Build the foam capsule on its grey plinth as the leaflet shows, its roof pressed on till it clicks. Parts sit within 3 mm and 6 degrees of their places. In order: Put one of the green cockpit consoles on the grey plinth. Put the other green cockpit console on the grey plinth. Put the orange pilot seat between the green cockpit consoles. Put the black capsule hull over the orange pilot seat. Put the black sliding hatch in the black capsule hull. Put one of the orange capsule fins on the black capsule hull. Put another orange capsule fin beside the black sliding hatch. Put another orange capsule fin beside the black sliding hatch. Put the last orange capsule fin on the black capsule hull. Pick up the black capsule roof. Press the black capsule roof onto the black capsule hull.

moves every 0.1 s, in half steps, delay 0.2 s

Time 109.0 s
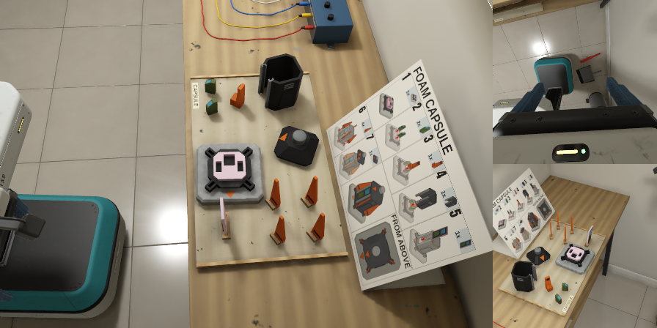C561 R421655295500600500499500400110e355570355

hold
B503500500
B511500501
B521500503
B530500505
B537500507
B542501510
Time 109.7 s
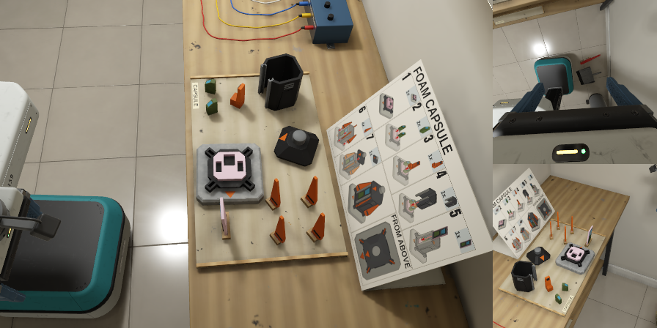C561 R428655295501600500499500400110e360570355

B545501511
B544501510
B541501510
B536501508
B528502506
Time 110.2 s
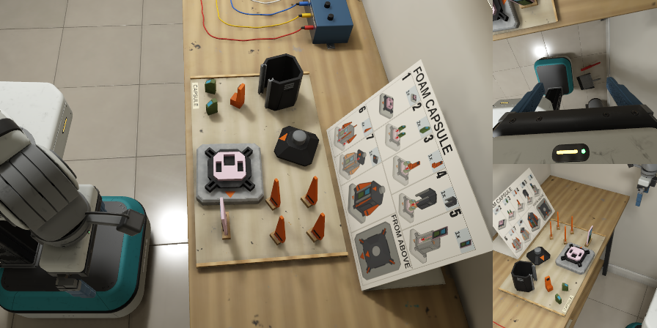C561 R452655297500600500501500400110e383570355

B518502503
hold
hold
hold
hold
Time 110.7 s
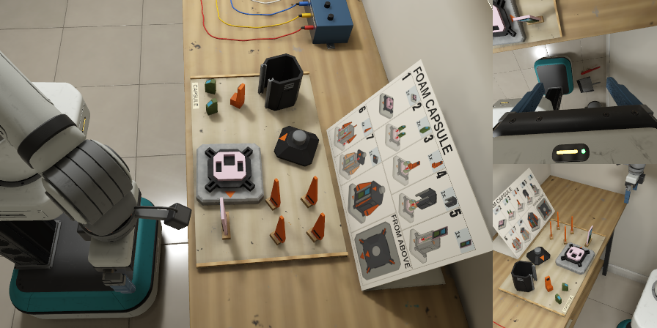C561 R464655298500600500503500400110e395570356

R502500508500500500460 B500500500
R502498524500502500460
R508500555500504500460
R512500585500506500460
R518498608500506500460
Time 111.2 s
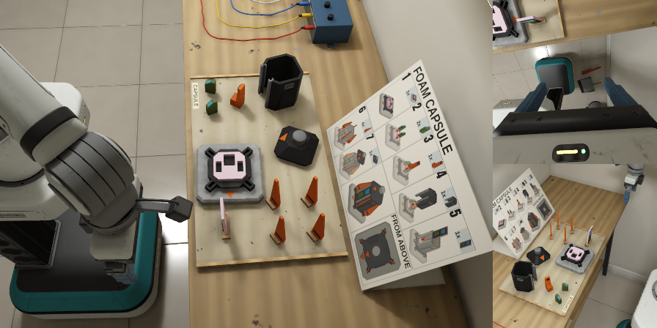C561 R465655302500600500501500400097e395570357

R519498618500506500460
R520500621500508500500
R519500623502508501500
R520498624502508501500
R520502624503508499500
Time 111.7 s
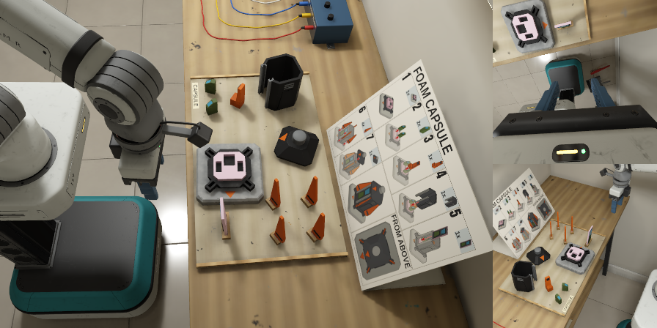C561 R470655332500600499495499400052e388569365

R519514623503506499500
R519528623502506501500
R520550624502508501500
R522572625503508499500
R520584624503508499500
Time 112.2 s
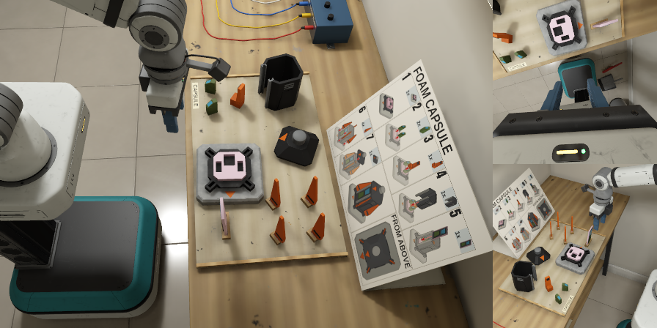C561 R475659366500600499488499401043e388568369

R520588624503508499500
R520590624501508498500
R519590625500508500500
R519590625503508499500
R521588622503506499500
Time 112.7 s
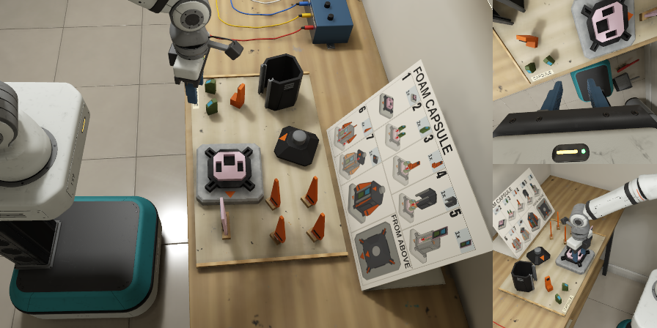C561 R481682399500600499481499402043e405572376

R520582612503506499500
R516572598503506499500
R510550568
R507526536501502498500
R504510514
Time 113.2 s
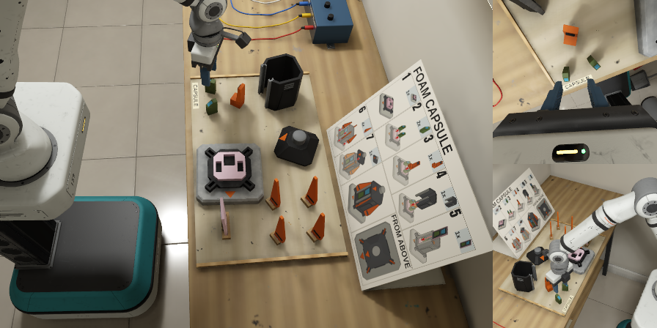C561 R486704429500600500475500403043e425582394

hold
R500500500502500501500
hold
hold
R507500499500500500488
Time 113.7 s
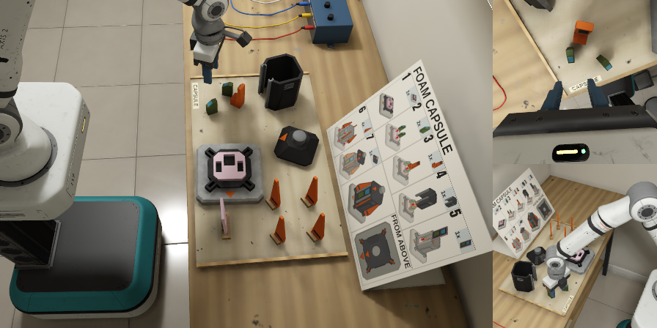C561 R487706432500600500474500403043e427585397

R520500497
R537500495500498500500
R550500493
R542504494500498500500
R527504497
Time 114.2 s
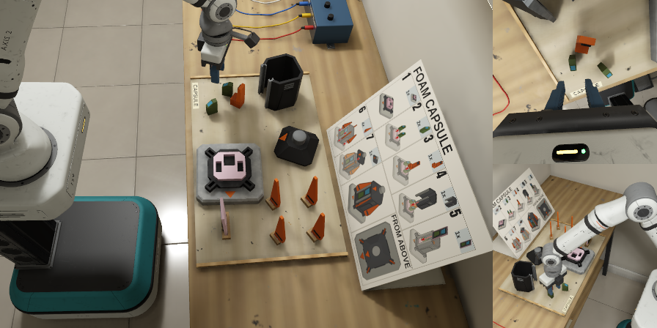C561 R492706431500600500475500403031e430586397

hold
hold
R500500500
hold
hold
R500502500
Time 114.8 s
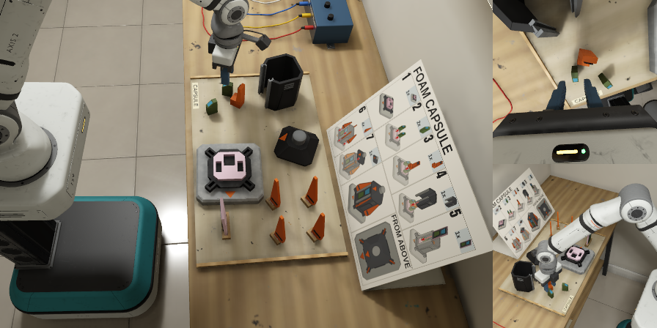C561 R497707430500600500476500403031e434589397

R500510500500498500500
R500524500
R498538499
R498544499
R500542500
R500530500
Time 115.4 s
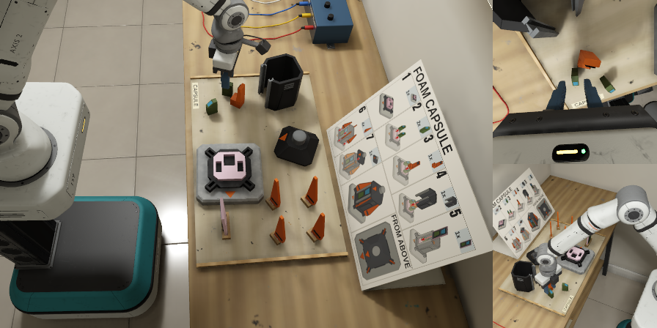C561 R497712430500600500476500403031e436591398

R500516500
hold
hold
R498500499500500500469
hold
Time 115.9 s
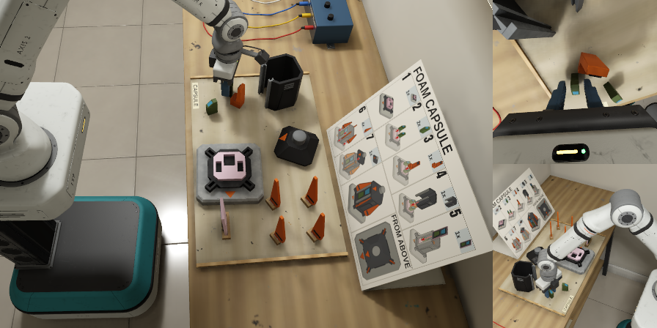C561 R497718430500600500476500403031e439594400

hold
hold
hold
hold
hold
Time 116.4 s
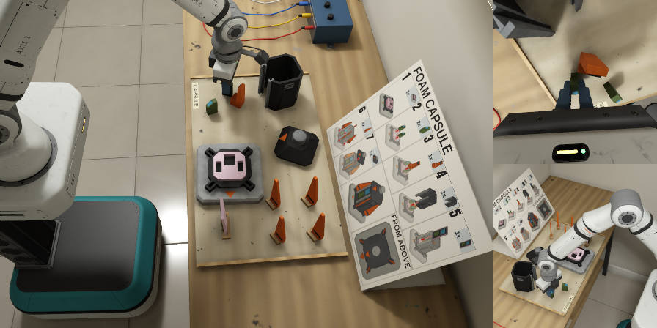C561 R497718430500600500476500403010e439594400

hold
R500492500
R500478500
R500450500500498500500
R501424494500492500500
R504408472499476502500
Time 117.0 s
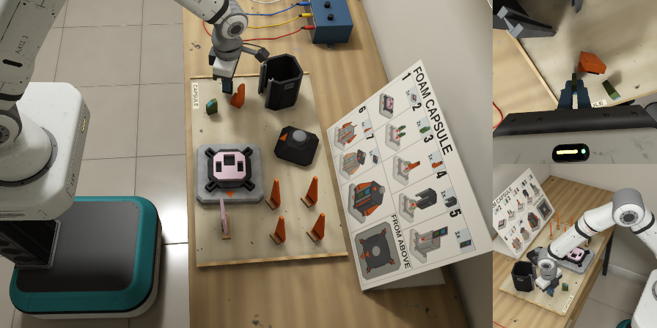C561 R497715430500600500477500403007e438593399

R508400449500456504500
R511398423499436506500
R514400405499420506500
R516412397498412508500
R517430395496410507500
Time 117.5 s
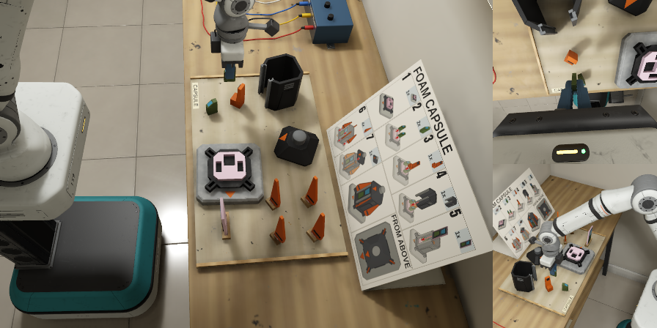C561 R499689417497600500516500401007e428583389

R517460395494410506500
R516490392494410503500
R518524393494410503500
R519552396492410502500
R518576407493418501500
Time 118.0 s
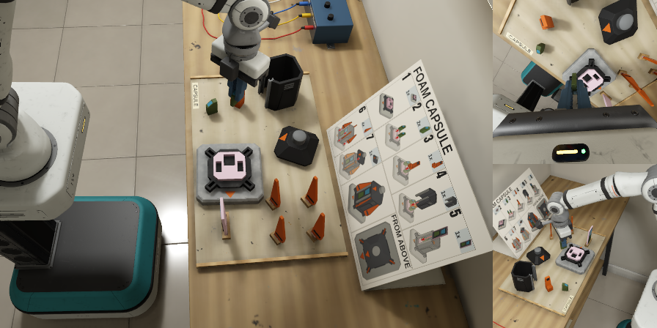C561 R503677388496600493585500447007e423579378

R514588421494432499500
R509590448496456500500
R504580477497478501500
R501556494498492499500
R500530500
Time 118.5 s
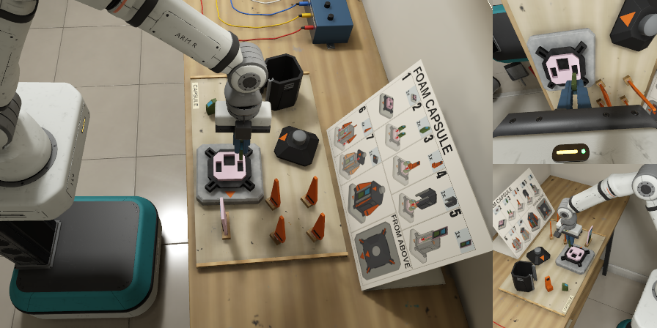C561 R507698368500599486600500503007e432583372

R498512499
hold
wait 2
R500502500
R500506500
R500510500
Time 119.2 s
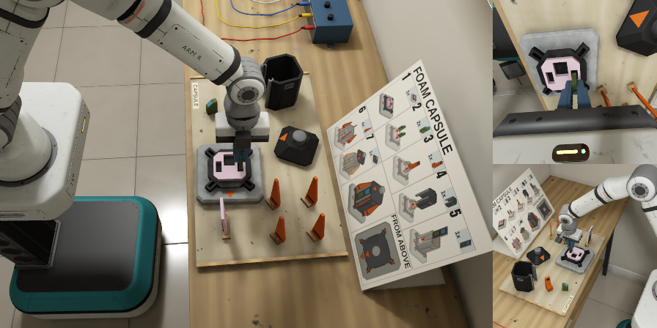C561 R507704368501599486600499505007e436585372

R500508500
R500506500
R499504502
R499502502502500501500
R500502500511500501500
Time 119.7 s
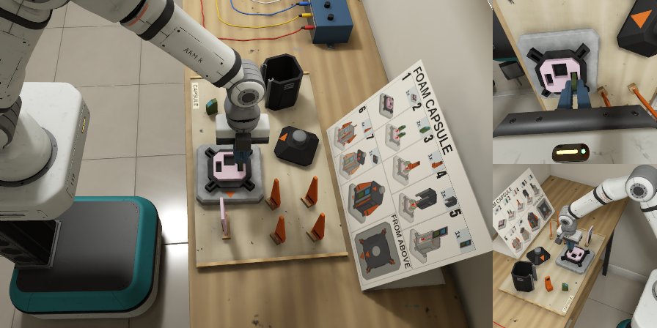C561 R507706368501599486600499505007e437586372

R499504497518500501500
R499506497518500501500
R501506498515500502500
R501508498509500500500
R500510500
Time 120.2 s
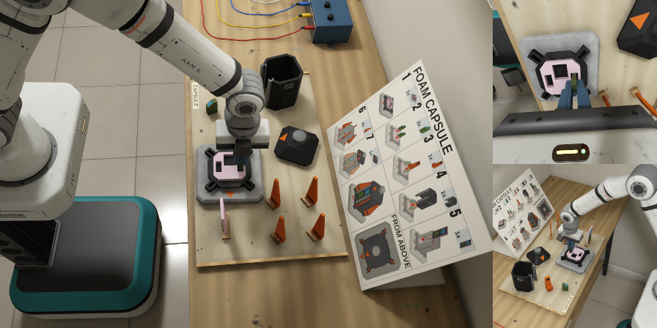C561 R507707367501600496600500505007e437586369

R500508500
hold
hold
R500500500500500500516
hold
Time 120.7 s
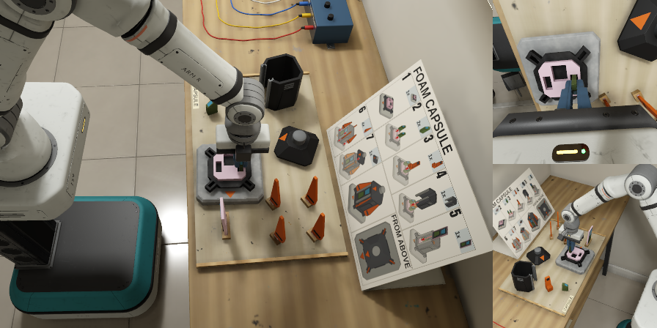C561 R507709367500600500600500505007e439587368

hold
hold
R498498499
R498490499
R500480500500500500520
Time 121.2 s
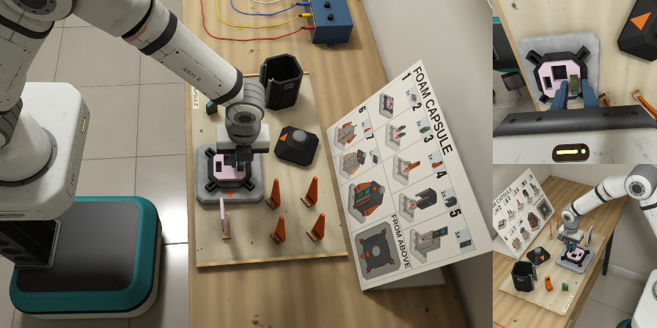C561 R507709367500600500600500505023e439587368

R500458500
R499436502500502500500
R491436520500516500500
R481454547500532500500
R470476579500554500500
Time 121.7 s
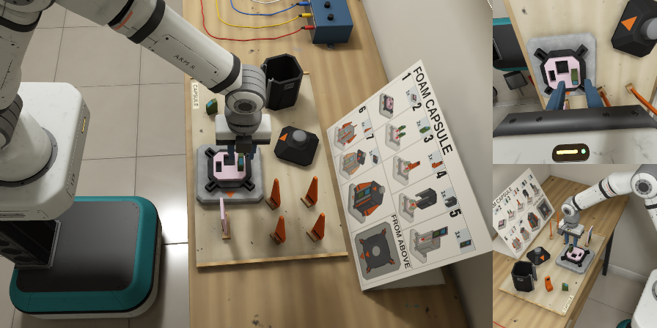C561 R507698368501600500600499503037e434584368

R459492606500574500500
R452506620500586500500
R450520623502588501500
R453540618502584501500
R457556606502578501500
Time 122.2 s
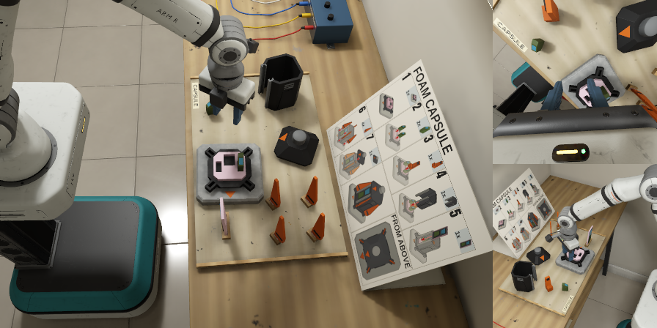C561 R497695393501600499583499444043e425579377

R468552578502556501500
R482534545502532501500
R492518518502514501500
hold
hold
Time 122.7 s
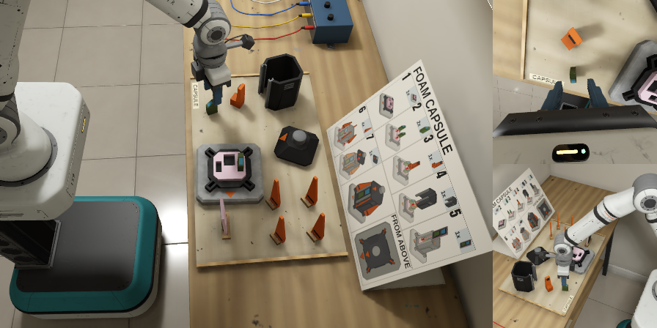C561 R488706414500600500544500410043e427582389

R500498500500500500500
hold
R500500500
hold
R500504500
R500508500
R500520500
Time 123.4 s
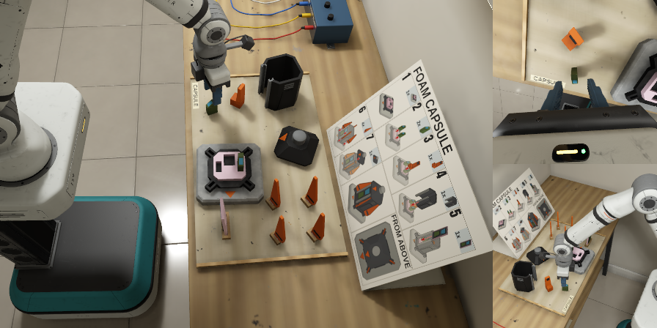C561 R488706415500600500543500410043e427583389

R498534499
R500542500
R499542502
R499532502
R500518500
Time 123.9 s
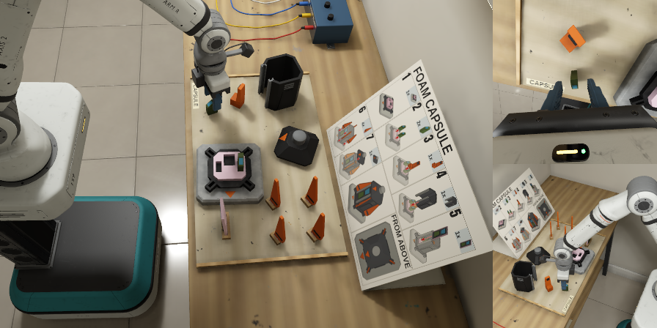C561 R488713415500600500543500410043e431585391

hold
hold
R500500500500500500460
R500500500500500500460
R500500500500500500460
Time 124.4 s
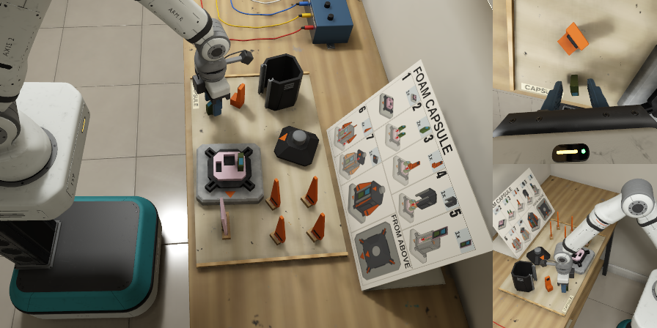C561 R488718415500600500543500410043e434587392

R500500500500500500467
hold
hold
hold
R497500501
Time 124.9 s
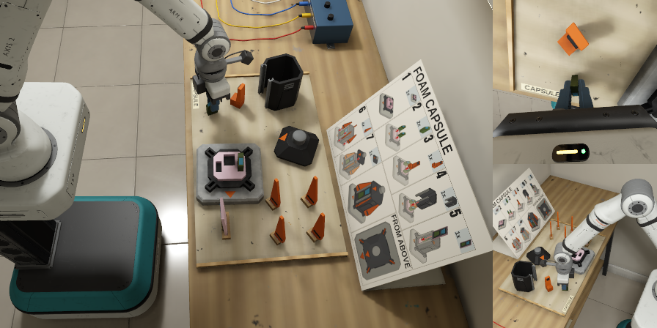C561 R489718415500600500543500410010e434588392

hold
hold
hold
R500492500
R501482498
R500458496500498500500
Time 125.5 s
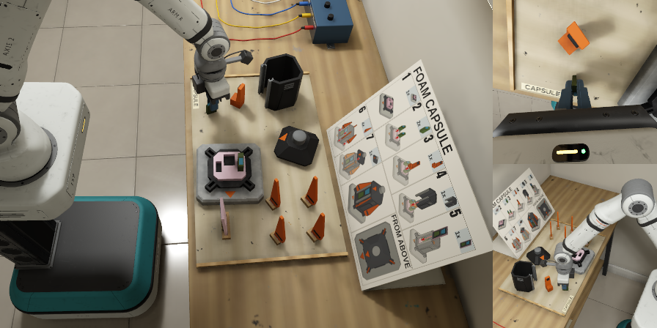C561 R488718415500600500543500410007e434587392

R501434489500492500500
R503416465499474502500
R508410436497454505500
R511414410495436504500
R514426393494424506500
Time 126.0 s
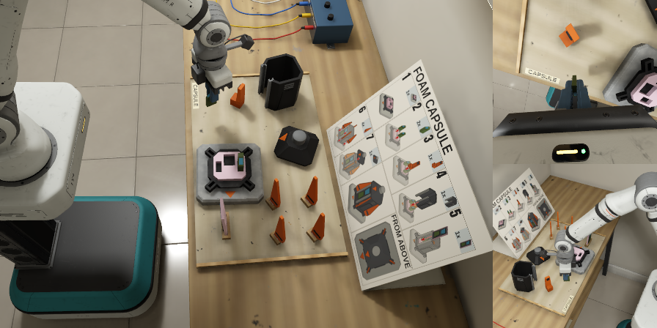C561 R489702410499600500556500417007e426581387

R513454386493418505500
R516486385492418502500
R514520393490422501500
R511546406493432501500
R509562434496452500500
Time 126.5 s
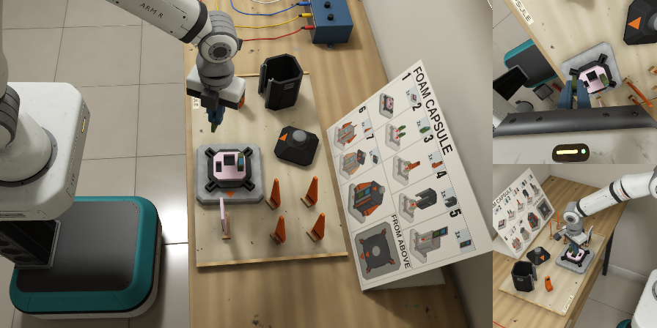C561 R492689381498600493597500474007e419576375

R506564464496474500500
R502546488497488498500
R499526497498496499500
R498510499
hold
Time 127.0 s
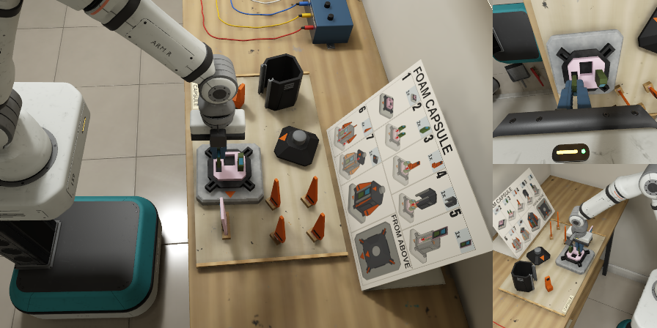C561 R494703368501599489600499505007e426580371

hold
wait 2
R501504498
R501510498502500501500
R500510500
R498508499
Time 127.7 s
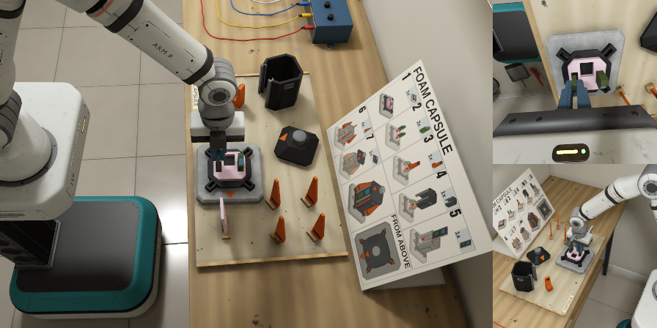C561 R494704368501599489600500505007e428580371

R497506501
R501504503
R501502503504500500500
R500502500513500501500
R499502497518500501500
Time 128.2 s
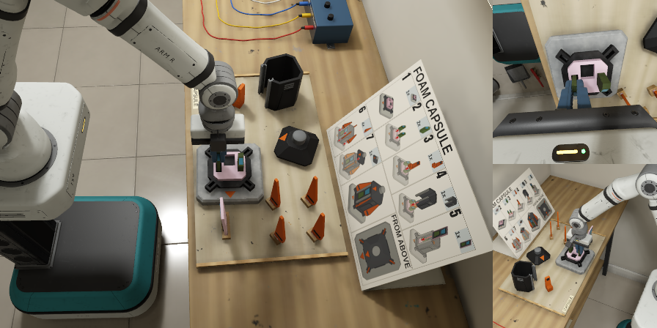C561 R494706368501600490600500505007e429581371

R500504496518500501500
R500508496513500501500
R499510497
R500508500
R500504500
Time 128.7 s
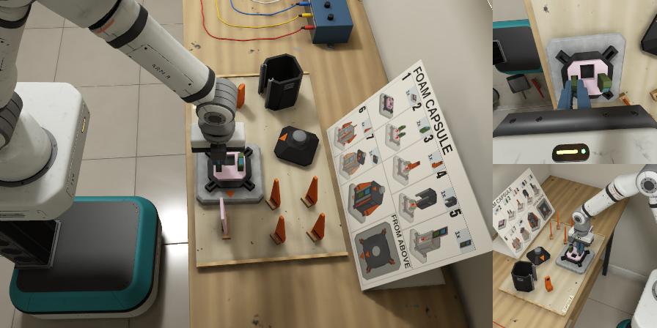C561 R494708367500600504600500505007e430582367

hold
hold
R500500500500500500516
hold
hold
hold
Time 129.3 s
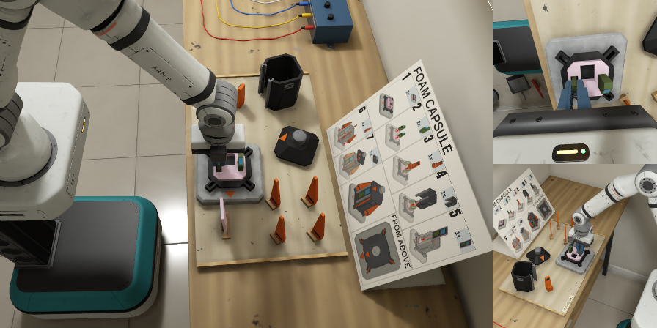C561 R494709367500600504600500505008e431582367

hold
R500492500
R500482500500500500530
R499464502
R499446502500502500500
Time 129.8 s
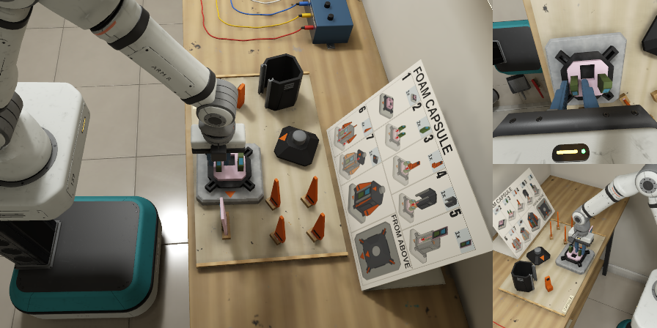C561 R494708367500600504600500505027e430582367

R502446513500514500500
R506462526500532500500
R511482545500554500500
R515494563499572502500
R516500573499582502500
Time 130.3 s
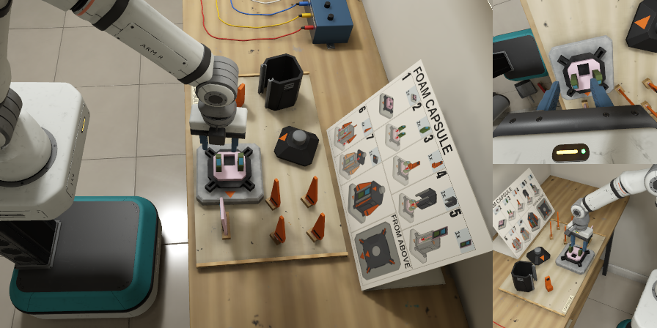C561 R495696372501600504599499488053e423578369

R517500576497586501500
R518500574499588502500
R517500576499588502500
R515500575499588502500
R515498575500588500500
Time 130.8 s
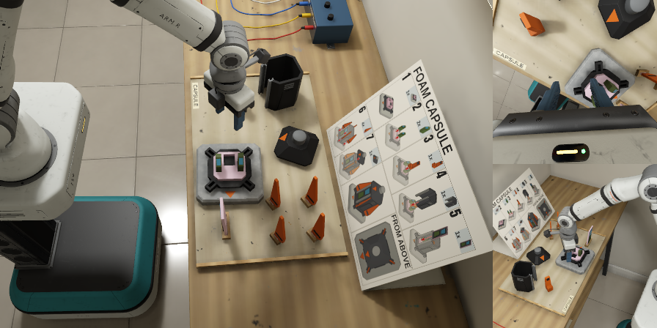C561 R500696391501600501562500421053e426580377

R515500575500588500500
R517500576502588501500
R516502573502584501500
R514502565502576501500
R510508547502556501500
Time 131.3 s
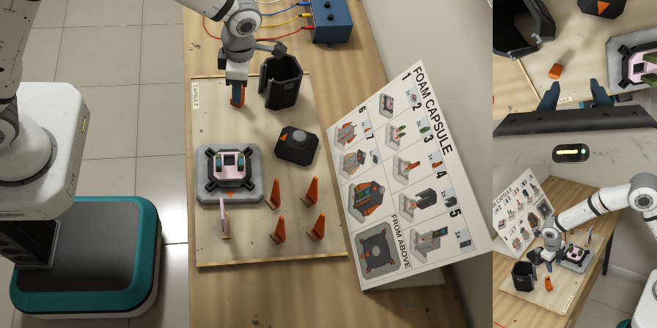C561 R504696412501600500484500401053e431584386

R506514526500532500500
R502512513500514500500
hold
hold
hold
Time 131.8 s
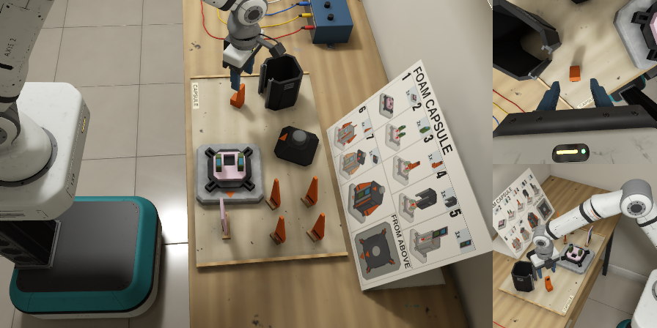C561 R507698421500600500450500414053e435588392

hold
R500504500
R500510500
R498526499
R498538499
R500544500
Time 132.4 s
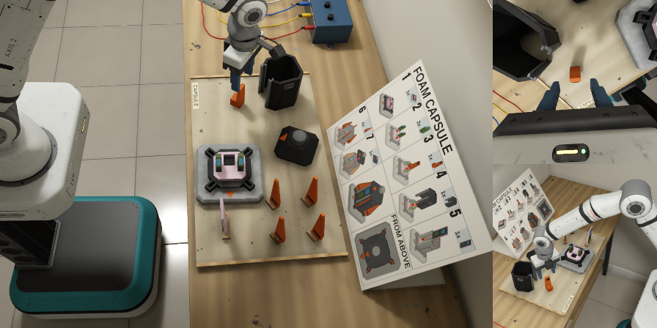C561 R507700421500600500450500413053e436588392

R500542500
R500530500
R500514500
hold
hold
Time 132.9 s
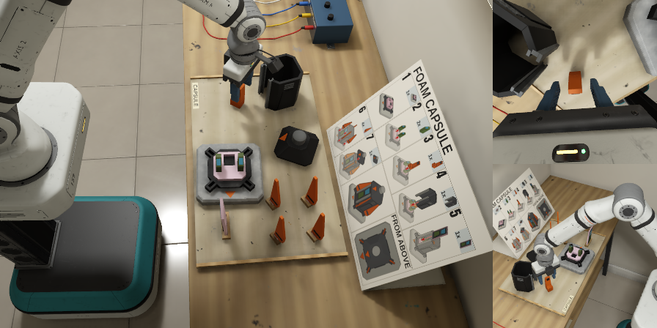C561 R507710421500600500450500413053e440592394

R500500500500500500460
R500500500500500500460
R500500500500500500460
R500500500500500500460
R500500500500500500460
hold
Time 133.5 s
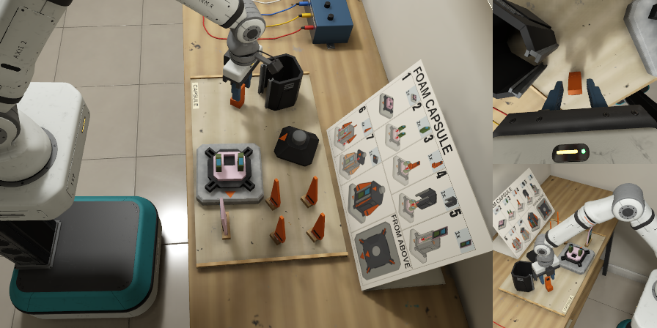C561 R507710421500600500450500413036e440593394

hold
hold
hold
hold
hold
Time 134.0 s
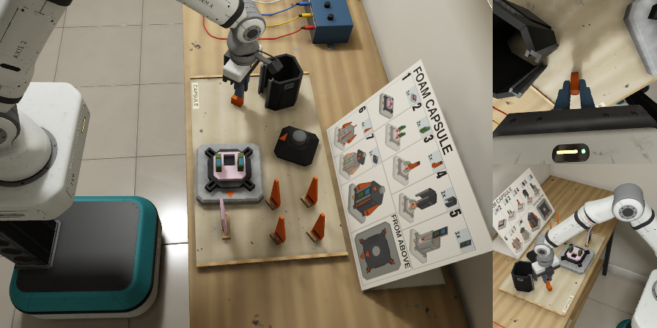C561 R507710421500600500450500413014e440593394

R497492501
R498480499
R500454496500494500500
R499428490502486501500
R496410475501464503500
R492410457501442503500
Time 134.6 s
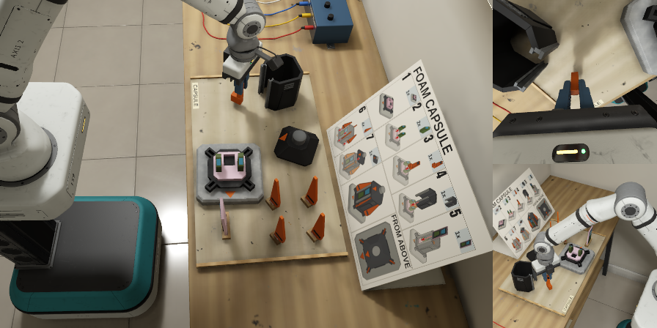C561 R506705421500600500451500413013e438590393

R490430444500424504500
R489456437499416506500
R490480435499412506500
R490494435499412506500
R490498435497412505500
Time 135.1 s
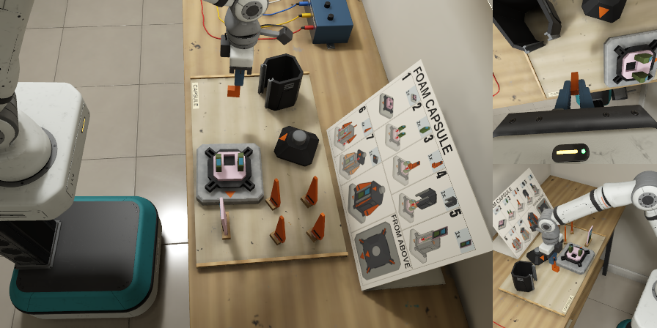C561 R504686411498600500498500400013e429582384

R490500435495412504500
R491500433496412503500
R491498433496412503500
R492500436495412502500
R493502439495416502500
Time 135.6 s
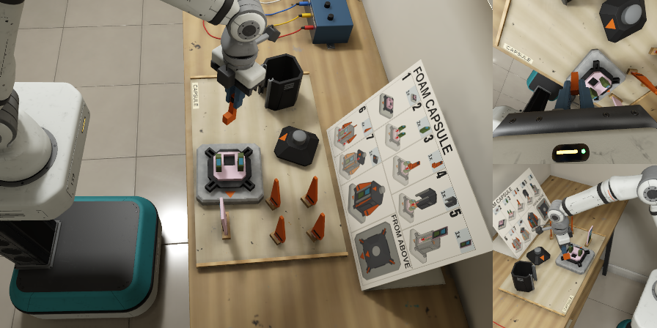C561 R502685391495600494578500437013e426580378

R496508450496432500500
R495518463496450500500
R497538480497472501500
R498552495500490500500
R500546500
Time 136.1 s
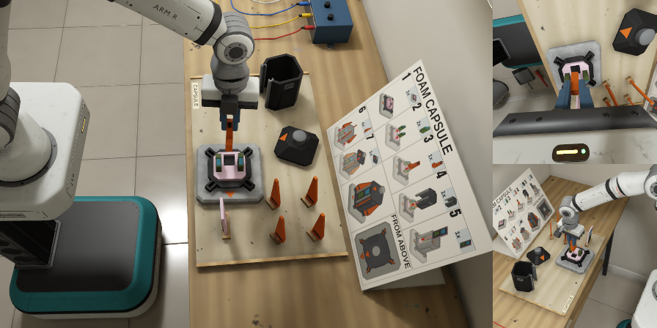C561 R500687376501599488600499500013e422578374

R500526500
R500510500
hold
R500500500
hold
